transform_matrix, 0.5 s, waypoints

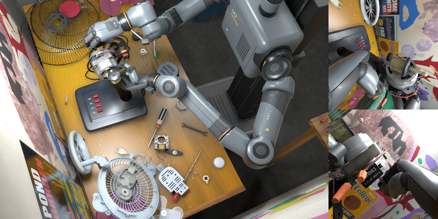R 675 -89 390, 64 -10 -77, 76 22 61, 0, tips 15 44 121, 24 49 124, 6 49 121, -14 43 56. L 613 3 372, 47 -85 24, -51 -4 86, 0, tips 17 -36 108, 24 -53 109, 6 -44 67, -13 -40 59. Base. Camera 675 587 1384, -16 -35 -93, -94 33 4
right matrix: -0.106 0.765 0.635 0.675 0.972 0.215 -0.098 -0.089 -0.212 0.607 -0.766 0.390; gripper: 0.000; thumb: 0.015 0.044 0.121; index: 0.024 0.049 0.124; middle: 0.006 0.049 0.121; ring: -0.014 0.043 0.056
left matrix: 0.720 -0.514 0.466 0.613 0.522 -0.041 -0.852 0.003 0.456 0.857 0.239 0.372; gripper: 0.000; thumb: 0.017 -0.036 0.108; index: 0.024 -0.053 0.109; middle: 0.006 -0.044 0.067; ring: -0.013 -0.040 0.059
base: 0.000 0.000 0.000

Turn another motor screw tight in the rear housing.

right matrix: -0.107 0.765 0.636 0.674 0.971 0.217 -0.098 -0.088 -0.213 0.607 -0.766 0.393; thumb: 0.022 0.071 0.106; index: 0.023 0.032 0.115; middle: 0.006 0.041 0.116; ring: -0.013 0.043 0.057
left matrix: 0.606 -0.685 0.404 0.614 0.499 -0.068 -0.864 0.003 0.619 0.725 0.301 0.372; thumb: 0.020 -0.052 0.099; index: 0.023 -0.037 0.098; middle: 0.006 -0.045 0.063; ring: -0.013 -0.042 0.057
